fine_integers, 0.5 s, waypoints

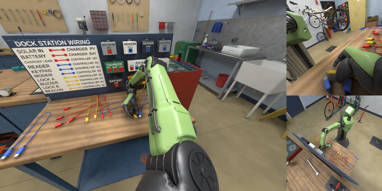R 346 -399 19, -70 28 -66, 35 94 3, 16, tips 15 25 125, 15 69 126, 6 44 74, -10 40 66. Base. Head -60 36. Camera 95 -76 454, 41 -70 -58, -86 -50 0
34592,-39914,1916,-3915,-22685,-2115,1617,1485,2505,12454,1538,6892,12560,646,4353,7393,-1002,4013,6583,0,0,0,-10440,6200

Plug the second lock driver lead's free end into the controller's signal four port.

34517,-40243,1353,-3952,-22742,-2044,1453,1517,2768,12452,1534,6581,12558,633,4360,7380,-1007,4084,6549,-5,0,7,-10434,6199
